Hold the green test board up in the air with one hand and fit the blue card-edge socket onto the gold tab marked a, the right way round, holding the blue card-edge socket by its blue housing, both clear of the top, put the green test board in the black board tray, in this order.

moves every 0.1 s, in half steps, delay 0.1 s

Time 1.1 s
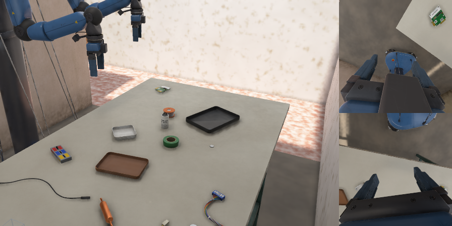C526 R419605568500600500508500600094e343563583 L453591675500600500492500400094e377556687

hold
B501498501
B502491504
B504482508
B506474511
B508466515
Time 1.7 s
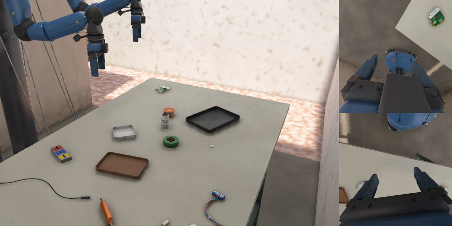C526 R421604565500600499506501600094e344563580 L453591673500600499494499400094e377556684

B510459518
B511452521
B513447524
B515442527
B516439528
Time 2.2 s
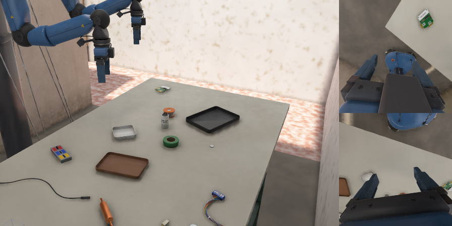C526 R431605547500600500498500600094e353563557 L455591656500600500502500400094e378556664

B516436529
B516435529
B516434529
B516435529
B516437529
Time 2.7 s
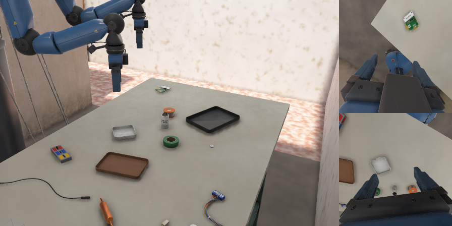C526 R449605524500600500487500599094e369563526 L459591635500600500513500401094e382556634

B515440528
B514444525
B513448523
B511454521
B509462517
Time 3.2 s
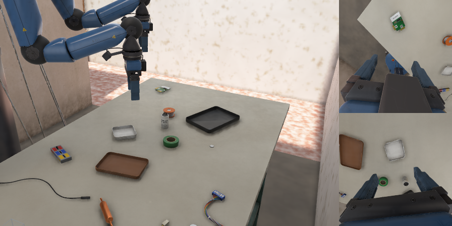C526 R466605506500600500477500597094e387563499 L466591617500600500523500403094e389556608

B507470513
B505477511
B503485507
hold
hold
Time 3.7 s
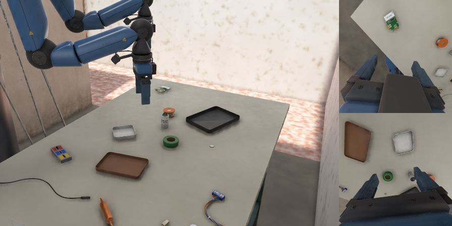C526 R474605498500600500473500596094e396563487 L469591610500600500527500404094e393556596

hold
hold
hold
hold
R505498491500504500460 L503498499500504500475
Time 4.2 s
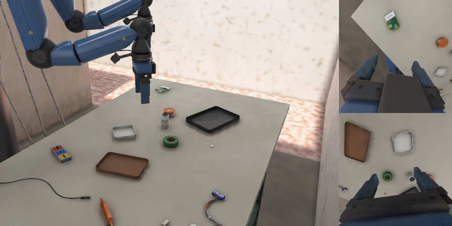C526 R473605499500600500473500596094e396563487 L468591611500600500527500404094e393556596

R509496487500512500460 L505498503500512500500
R513492480502522501460 L507496508498522499500
R518490471502528501468 L510496512496528498500
R523488465500532500500 L512496511496532498500
R527488462500534500500 L513496509499534497500
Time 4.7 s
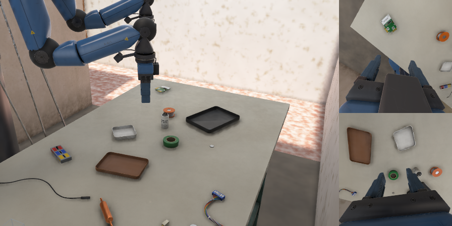C526 R477603493499600501491499600054e399563486 L470590612501600498509498400070e395555597

R527488462502536501500 L515494510499534497500
R525488461502536501500 L515494510496536498500
R523488460500534500500 L513494509496536498500
R524488463500534500500 L512494511498534499500
R524488463502536501500 L511494513498534499500
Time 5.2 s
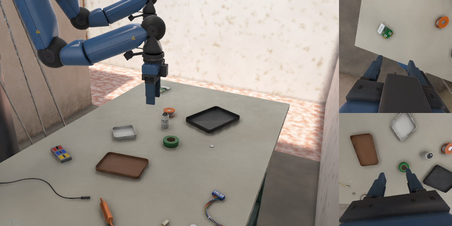C526 R484600482499600502525498597054e406561484 L474589615502600495475496403069e398553599

R526488464502536501500 L512496511496534498500
R526488464500534500500 L513494509497534496500
R525488461500534500500 L513494509497536496500
R525488461502536501500 L512494511496536498500
R524488463502536501500 L512494511498534499500
